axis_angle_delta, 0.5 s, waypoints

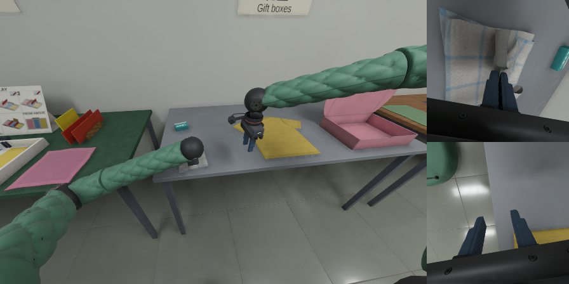R 619 -201 141, 0 0 -100, 99 17 0, 40. L 679 66 42, 62 13 -77, 75 16 64, 2. Base. Camera 148 -8 550, 78 -6 -62, -8 -100 0

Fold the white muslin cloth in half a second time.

right position: 0.0 0.0 0.0
left position: -2.0 -0.5 -1.4; rotation: 0.30 -0.95 0.00 2.2; gripper: 0.1
base: 0.0 0.0 0.0
